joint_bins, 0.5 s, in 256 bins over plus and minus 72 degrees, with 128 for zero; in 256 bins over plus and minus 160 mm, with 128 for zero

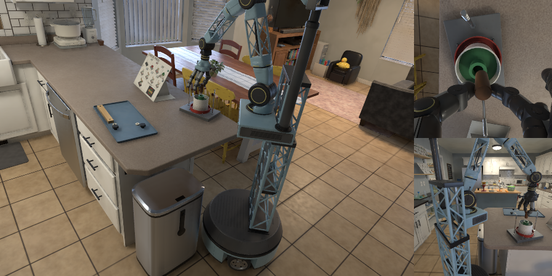R joints 24 15 -18 125 10 41 -102, 449 -312 227, 3 3 -100, 59 80 4, 18, tips 0 -23 175, 30 96 176, 0 19 178, -30 97 176. Torso joints 629. Base. Camera 248 1515 923, 6 -85 -52, -99 -13 10

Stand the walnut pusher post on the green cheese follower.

130 130 128 129 130 125 125 6 128 128 128 128 128 128 128 128 128 128 128 128 128 128 128 128
